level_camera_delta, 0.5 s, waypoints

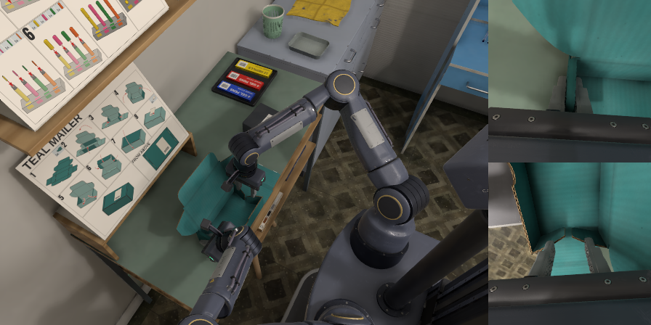R -32 1007 575, -1 100 1, -86 -1 51, 42. L -159 1053 426, -56 75 34, 52 0 86, 9. Base. Camera 1928, -3 83 56, 100 4 0

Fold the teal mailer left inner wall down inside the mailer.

R501511500500500499505 L501506499496500494513 B500500500
